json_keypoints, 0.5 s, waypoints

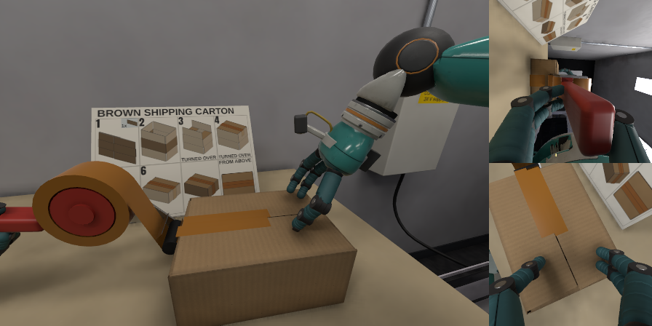R 484 -93 124, 15 43 -89, 97 -22 6, 76, tips 0 -47 146, 12 46 146, -12 47 146. L 411 327 141, 36 -93 9, -3 9 100, 17, tips 0 17 145, 12 -16 146, -12 -17 146. Base. Head 0 20. Camera 201 0 301, 94 0 -34, 0 -100 0
{"right": {"points": [466.5, -144.7, 230.8, 437.5, -83.1, 120.9, 531.4, -103.8, 126.7], "thumb": [0.0, -47.2, 145.6], "index": [11.5, 46.1, 146.4], "middle": [-11.5, 46.6, 146.4]}, "left": {"points": [366.9, 438.0, 129.4, 410.1, 328.4, 158.9, 411.0, 325.1, 122.4], "thumb": [0.0, 17.5, 144.8], "index": [11.5, -15.7, 146.4], "middle": [-11.5, -16.8, 146.1]}, "base": [0.0, 0.0, 0.000], "head": [-0.001, 0.350]}

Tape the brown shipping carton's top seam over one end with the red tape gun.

{"right": {"points": [462.1, -143.6, 218.6, 432.0, -83.0, 106.9, 532.0, -105.0, 115.3], "thumb": [0.0, -53.6, 146.2], "index": [11.5, 46.4, 146.4], "middle": [-11.5, 46.2, 146.4]}, "left": {"points": [368.6, 430.6, 138.9, 411.6, 320.6, 162.6, 412.2, 318.3, 141.1], "thumb": [0.0, -8.2, 131.7], "index": [11.5, 3.4, 138.5], "middle": [-11.5, 1.8, 139.2]}}
